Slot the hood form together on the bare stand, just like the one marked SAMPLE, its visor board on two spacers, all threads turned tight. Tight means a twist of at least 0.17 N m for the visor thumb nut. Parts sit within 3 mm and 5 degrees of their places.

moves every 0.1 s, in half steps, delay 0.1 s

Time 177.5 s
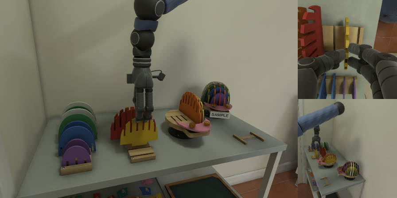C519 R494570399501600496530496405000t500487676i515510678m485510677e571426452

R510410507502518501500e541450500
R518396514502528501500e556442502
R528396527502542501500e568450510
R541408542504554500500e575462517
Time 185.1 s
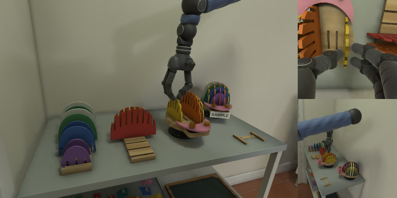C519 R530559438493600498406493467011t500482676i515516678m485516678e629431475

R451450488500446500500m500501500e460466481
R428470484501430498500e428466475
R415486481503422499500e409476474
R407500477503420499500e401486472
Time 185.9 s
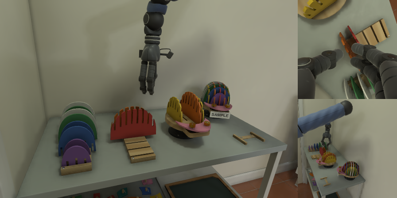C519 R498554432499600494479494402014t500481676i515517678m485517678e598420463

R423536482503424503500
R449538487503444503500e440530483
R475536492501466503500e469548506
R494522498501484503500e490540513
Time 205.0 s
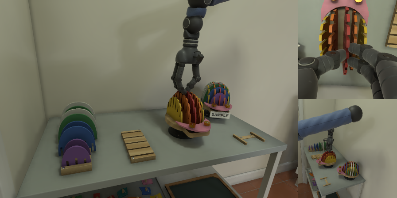C519 R540554442499600499405499468000t500488676i515510678m485510677e635426474

R513498501499500508500
R507500499498500506500
R505502498t500515493i500487494m500488495
R501504498t500505498i500495498m500496498
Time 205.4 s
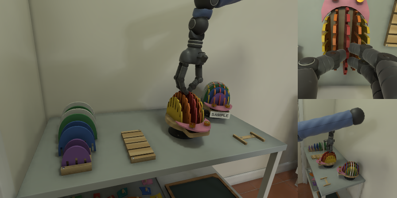C519 R542555442494600497405494468000t500488676i515510678m485510677e643429475

Rt500499500i500501500m500501500
Rt500498500i500502500m500502500
Rt500498500i500503500m500503500
hold
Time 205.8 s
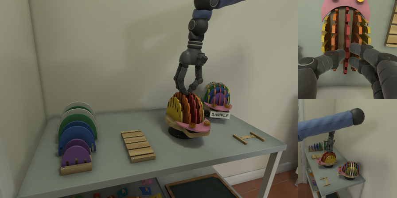C519 R542556443494600497405494468005t500485676i515512678m485513678e643429475

Rm500501500
Ri500502500m500501500
Rt500499500
R502494496m500501500
R500474496499498502500t500499500m500501500
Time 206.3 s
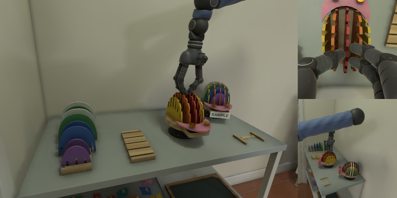C519 R542556443494600497405494468007t500485676i515515678m485514678e643429475

R496454494499494502500t500497500i500502500m500503500e512480492
R478452480500482500500
R453462462503468499500i500502500
R422478443503458499500e407472484
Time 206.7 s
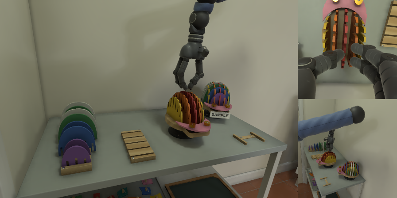C519 R541549441493600497408492462012t500482676i515516678m485517678e643425474

R401490427501454498500e379474478
R391500418501452498500e367486475
R390506418500452500500e367492469
R393512419499454502500e372498464
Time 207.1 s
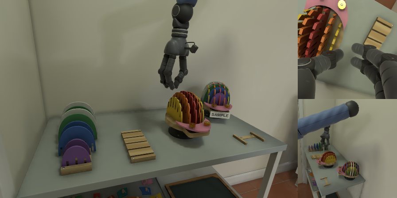C519 R521546427496600496425495434014t500481676i515517678m485517678e618419469

R392514417501456503500e372502458
R393518419501456503500e373508452
R391522418499456502500e375512446
R391524418499456502500e377516441
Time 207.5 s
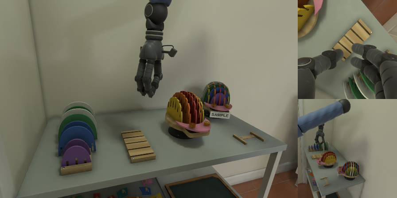C519 R498550410498600495451495413014t500481676i515517678m485517678e589418458

R393526419501456503500e382520436
R395530420501458503500e385522429
R394534422501456503500e388524421
R394538422501456503500e390530416
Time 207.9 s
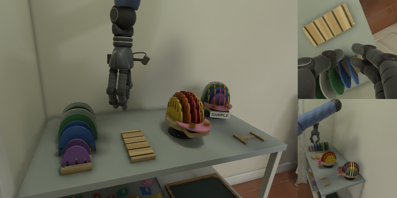C519 R475556392500600495482495402014t500481676i515517678m485517678e562420443

R398542423501456503500e399534415
R407548432501456503500e409538417
R424552443501458503500e423540426
R449550463500468504500
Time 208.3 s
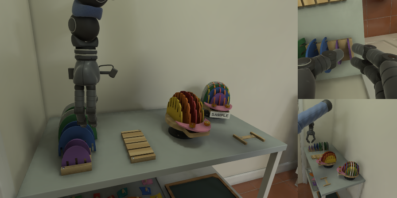C519 R453566376502600495516495401014t500481676i515517678m485517678e540427423

R477542483500482504500
R494526498501492503500
hold
R502498501
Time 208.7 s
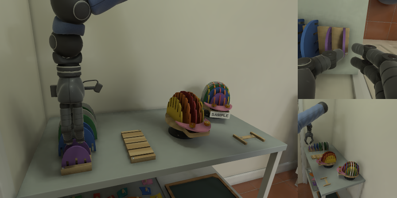C519 R446575371502600495532495405014t500481676i515517678m485517678e532433416

hold
hold
hold
hold
R500498500
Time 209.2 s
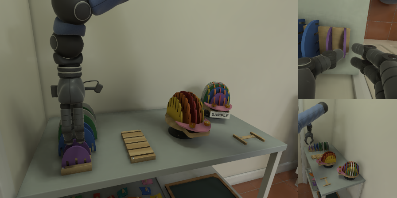C519 R446575371501600496532496405014t500481676i515517678m485517678e532433416

hold
hold
hold
R498510499
R496522500
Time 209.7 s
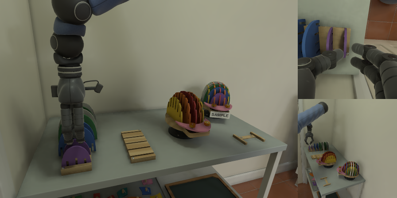C519 R446575372501600496532496405014t500481676i515517678m485517678e532433416

R496532500
R498534499
R501526498
R501516498
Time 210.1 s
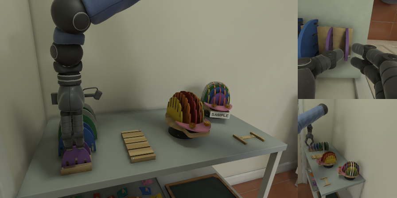C519 R445582372501600496532495405014t500481676i515517678m485517678e530438416

hold
hold
R499498497t500503500i500496500m500496500
Rt500504500i500495500
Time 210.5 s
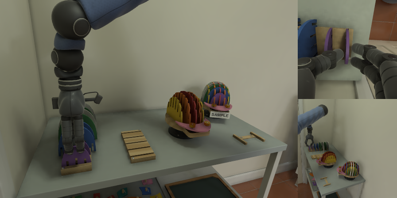C519 R445584372501600496532496405014t500481676i515517678m485517678e530439416

Ri500495500m500496500
Rt500504500i500495500m500496500
Rt500504500i500495500m500496500
Rt500504500i500498500m500496500
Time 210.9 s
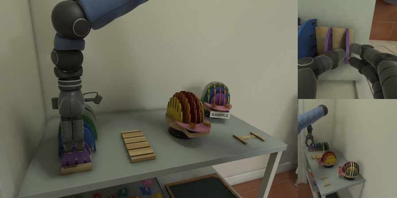C519 R445584372501600496532496405005t500485676i515512678m485513678e530439416

Rt500501500m500499500
Rt500508496i500492496m500494497
Rt500516492i500485493m500487494
Rt500522488i500481491m500483492
R502496496t500521489i500482492
R502486496
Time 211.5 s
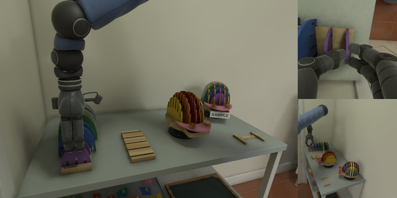C519 R445584372501600496532496405000t500488676i515510678m485511677e530439416

R501474498e502486496
R501462498e504476495
R501460498
R501474498
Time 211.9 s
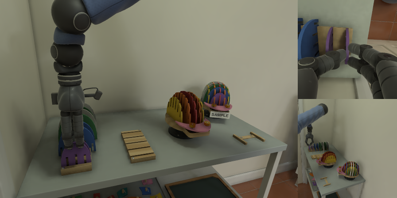C519 R445580372501600496532496405000t500488676i515510678m485511677e531436416

hold
hold
hold
hold
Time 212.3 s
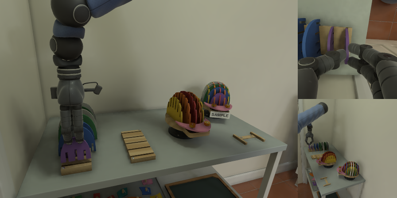C519 R445577372501600496532496405000t500488676i515510678m485511677e531434416

R502496496
hold
R502496494
hold
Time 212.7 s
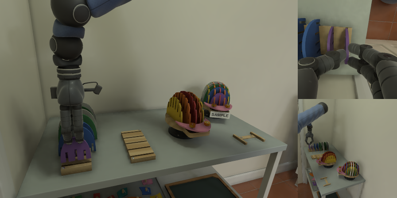C519 R445577372501600496532496405000t500488676i515510678m485511677e531434416

hold
hold
R506472502
R515446511
R535426530
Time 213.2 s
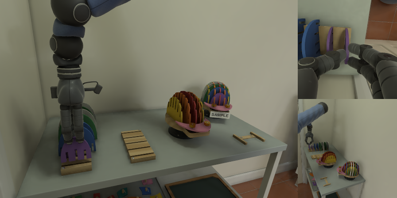C519 R445575372501600496532496405000t500488676i515510678m485511677e532432416

R555418550e562440544
R569422567e576438552
R579432575e583446560
R583440579e589454562
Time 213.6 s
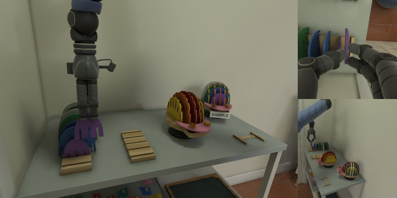C519 R456559382500600496532496405000t500488676i515510678m485511677e545419425

R585446580499500497500e590458558
R586452578e592464555
R587454581499500497500e593468551
R588460584e596472550
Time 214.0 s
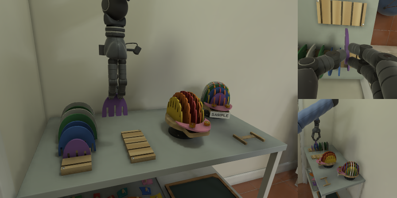C519 R474547400500600495532496405000t500488676i515510678m485511677e566409439

R588462584499500497500e596476546
R590466584e597478542
R592468585e599484538
R591470587e601486535
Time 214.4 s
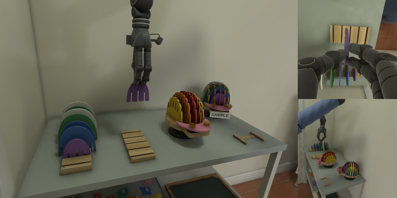C519 R493540419501600495532495405000t500488676i515510678m485511677e588403449

R592476585e598490531
R592480585e595494528
R591484587e596500526
R591494587499500497500e590506524
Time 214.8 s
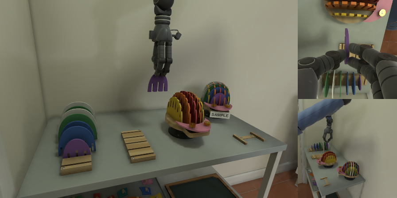C519 R513535438501600494532494405000t500488676i515510678m485511677e612400456

R588502584e585518526
R576516572e578552542
R561532557e567586557
R538542534e539588552
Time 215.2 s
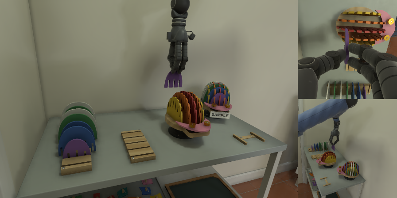C519 R531536456501600493532493405000t500488676i515510678m485511677e632405463

R516540513e513572536
R501522498e498542519
R498506495
hold
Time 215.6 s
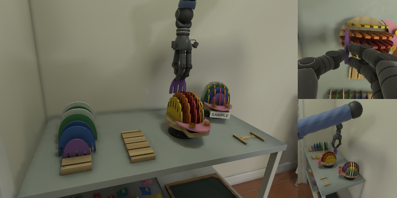C519 R536544462502600493532493405000t500488676i515510678m485511677e637419471

hold
hold
hold
R499498497
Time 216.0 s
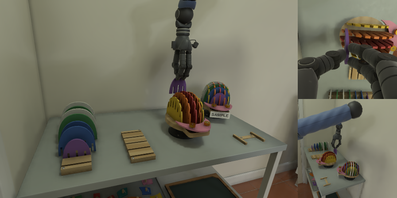C519 R536544461502600494532494405000t500488676i515510678m485511677e637419471

R497498497
hold
hold
hold
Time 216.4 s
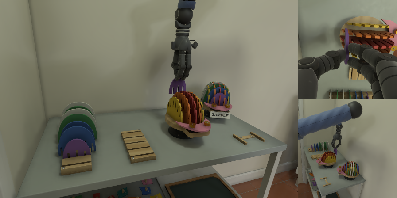C519 R536544461502600494532493405000t500488676i515510678m485511677e637419471

R503496499500502500500
R504498500
R503502499
R502510496
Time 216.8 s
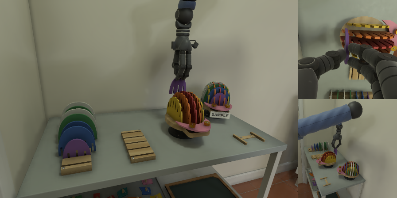C519 R536544462502600494531493405000t500488676i515510678m485511677e637419471

R500522496
R499534497e496538515
R501540498e499554522
R503540499e498550519
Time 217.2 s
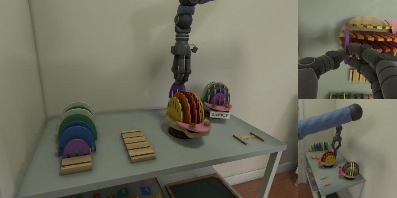C519 R536550462502600494531493405000t500488676i515510678m485511677e636423473

R502532496e497532512
R500524496e495520507
R498518495
R500514496t500515493i500487495m500487495
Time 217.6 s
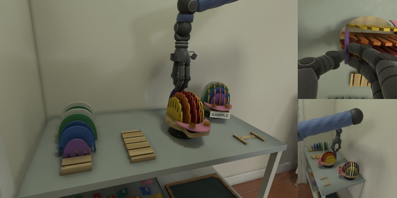C519 R536557462502600494531493405000t500488676i515510678m485511677e636430475

R501508498t500505498i500495498m500496498
R501502498t500499500i500501500m500501500
Rt500498500i500502500m500502500
Rt500497500i500503500m500503500
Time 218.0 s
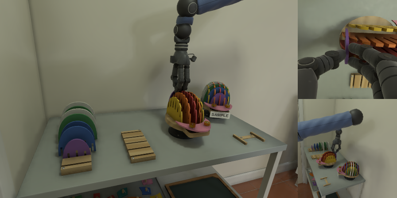C519 R536560462502600494531493405003t500486676i515512678m485512678e635431476

R502494496
hold
Ri500503500m500502500
R499498497t500499500
R499494497m500502500
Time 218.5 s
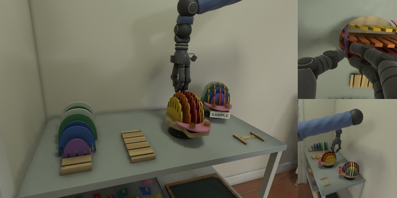C519 R536559462502600494531493405009t500484676i515515678m485515678e636431476

R498478495t500499500
R493462491t500498500i500502500m500502500
R471460477
R446468459i500501500e446482490
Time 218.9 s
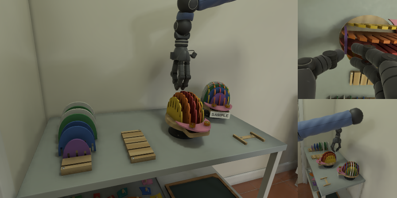C519 R535554461502600494531494405012t500482676i515517678m485517678e636430475

R419478441e413482484
R400486429e396486479
R391494420
R392498421
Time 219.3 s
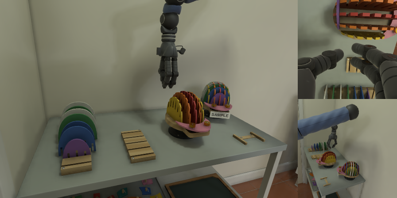C519 R517551448502600494531493405014t500481676i515517678m485518678e619425471

R392500421e387506469
R391504418501500503500e384506461
R392506421
R391508418
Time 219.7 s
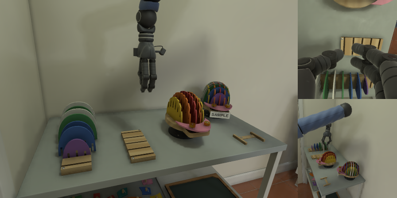C519 R493552431502600494531494405014t500481676i515517678m485518678e593425464

R392512421e390520448
R392514421
R392516421
R394520422
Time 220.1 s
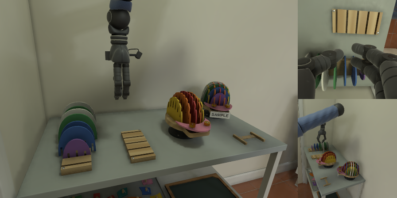C519 R470555414502600494531494405014t500481676i515517678m485518678e569429452

R394526422502500501500e395536426
R397530425e400534420
R406536431503500503500e412538425
R422542443
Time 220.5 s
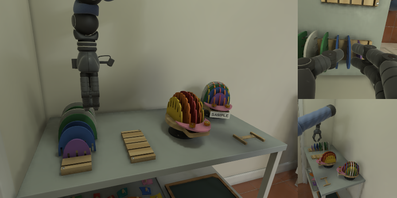C519 R447562398503600495531494405014t500481676i515517678m485518678e546435435

R454544465
R480540485
R494524498
hold
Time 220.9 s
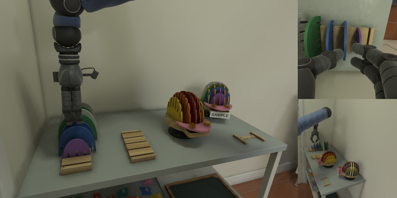C519 R438571391502600495531495405014t500481676i515517678m485518678e535444426

hold
hold
hold
hold
R501508498
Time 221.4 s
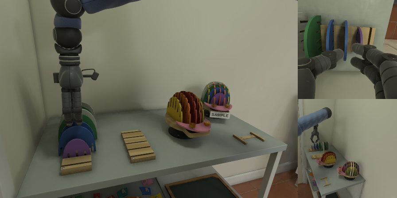C519 R438571392501600495531495405014t500481676i515517678m485518678e535444426

R502518501
R502526501
R500526500
R501520498
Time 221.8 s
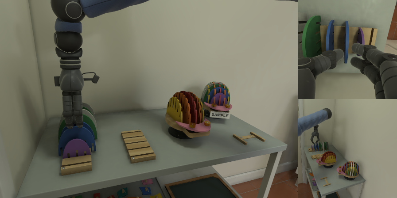C519 R438575392502600495531495405014t500481676i515517678m485518678e535446427

R501512498502500501500
hold
R500500496
Rt500503500i500495500m500496500
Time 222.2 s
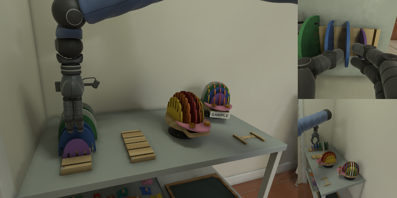C519 R438578392501600496531496405014t500481676i515517678m485518678e534449427

Rt500504501
R501498498i500495500m500496501
Rt500504500i500494500m500496500
Rt500506500i500495500m500495500
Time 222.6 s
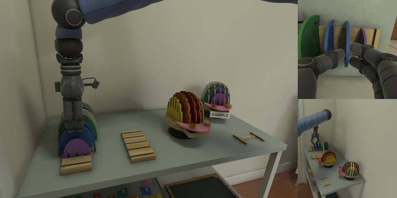C519 R438578392501600496531496405007t500485677i515513678m485514678e534449427

Rt500501500i500499500m500494500
Rt500502499i500498499m500499500
Rt500509495i500491496m500493496
Rt500519491i500485494m500488494
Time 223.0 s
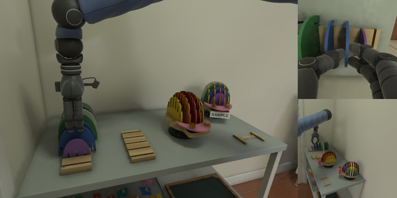C519 R438578392501600496531496405003t500485677i515511679m485511679e534449427

Rt500524488i500481491m500483492
R502496496
R502486496
R501474498t500522489m500483492
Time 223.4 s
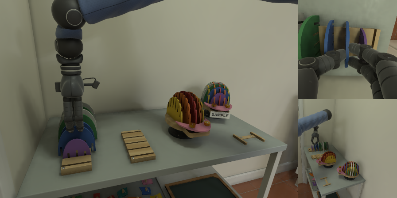C519 R438578392501600496531496405000t500488676i515510678m485511678e534449427

R499462497
R499460497e499478491
R501474498
hold
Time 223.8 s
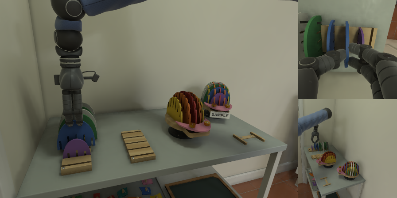C519 R438572392501600496531496405000t500488676i515510678m485511678e535444426

hold
hold
R504470500
R515440504
